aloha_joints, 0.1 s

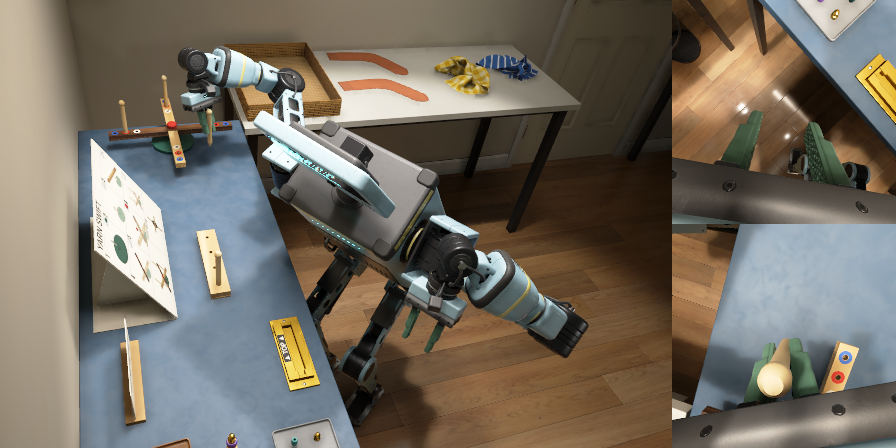R joints 111 143 -54 108 129 -115 -106, 110 -563 162, 2 30 -95, 100 -7 0, 13. L joints 159 77 -73 130 110 -109 56, 385 349 193, 34 0 -94, 0 -100 0, 44. Torso joints 226. Base. Camera 1159 577 1147, -65 -39 -65, -60 79 12
[2.768, 1.350, -1.279, 2.262, 1.918, -1.905, 0.971, 0.40, 1.942, 2.490, -0.949, 1.893, 2.259, -2.004, -1.845, 0.12, 0.226, 0.000, 0.000, 0.000]

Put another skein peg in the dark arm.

[2.767, 1.349, -1.280, 2.262, 1.917, -1.904, 0.972, 0.40, 1.838, 2.538, -0.994, 1.723, 2.220, -2.008, -2.074, 0.00, 0.226, 0.000, 0.000, 0.000]
